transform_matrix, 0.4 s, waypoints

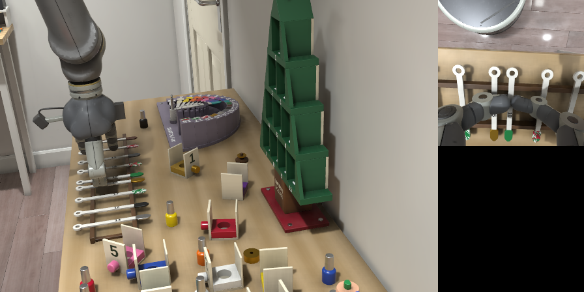R 472 -54 17, 0 1 -100, 53 85 1, 1, tips 0 -13 158, 30 124 157, 0 11 161, -30 124 157. Camera -6 -944 513, 61 68 -41, 72 -69 -6
matrix: -0.850 0.527 0.004 0.472 0.527 0.850 0.007 -0.054 0.001 0.008 -1.000 0.017; gripper: 0.001; thumb: 0.000 -0.013 0.158; index: 0.030 0.124 0.157; middle: 0.000 0.011 0.161; ring: -0.030 0.124 0.157

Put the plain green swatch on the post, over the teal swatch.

matrix: -0.850 0.527 -0.004 0.472 0.527 0.850 -0.001 -0.054 0.003 -0.003 -1.000 0.021; gripper: 0.000; thumb: 0.000 -0.013 0.157; index: 0.030 0.121 0.160; middle: 0.000 0.009 0.159; ring: -0.030 0.121 0.160
